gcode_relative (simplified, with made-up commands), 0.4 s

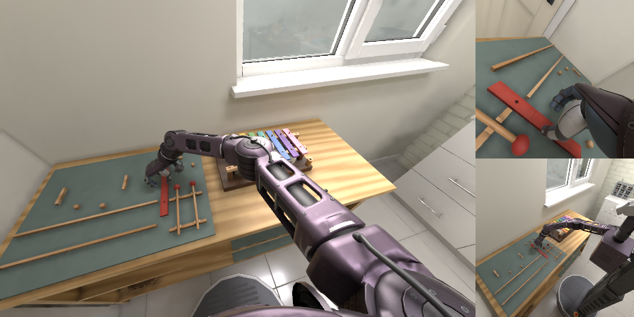R 521 185 52, -1 5 -100, -5 100 5, 33, tips 12 17 105, 20 62 105, 5 62 105, -8 34 55, -18 33 50. Base. Head -13 47. Camera 129 -19 548, 66 -15 -73, -22 -97 0

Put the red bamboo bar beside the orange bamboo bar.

G91 G1 X-0.1 Y-0.1 Z-26.7 A-0.9 B-0.1 C0.0 S32.6
